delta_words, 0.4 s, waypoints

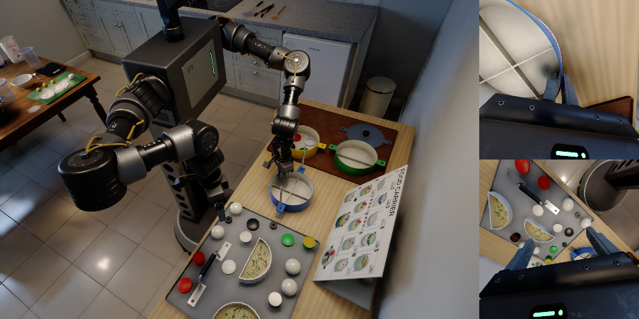R -125 727 467, 0 100 0, -36 0 93, 100. L 117 968 756, 0 100 0, -38 0 93, 11. Base. Camera 1013, -5 75 66, 100 7 0

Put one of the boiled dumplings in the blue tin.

R right 0 close 38 L down 1 tipaway 0 open 11 B500500500
